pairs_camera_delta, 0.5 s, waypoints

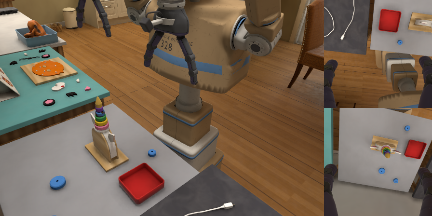R -219 -256 791, -1 83 55, 76 36 -54, 126, tips 0 -74 146, 0 74 147. L 18 -95 614, -1 83 55, -76 -36 54, 126, tips 0 75 146, 0 -74 147. Base. Camera 704, 1 -84 -55

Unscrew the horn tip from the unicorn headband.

R: position x=+0 y=+36 z=+7 rotation rx=+0.0 ry=-2.4 rz=-1.4 grip=-21 thumb thumb_x=+0 thumb_y=+14 thumb_z=-1 index index_x=+0 index_y=-14 index_z=-1 | L: position x=+1 y=-1 z=+0 | base forward=+0 left=+0 turn_left=+0.0
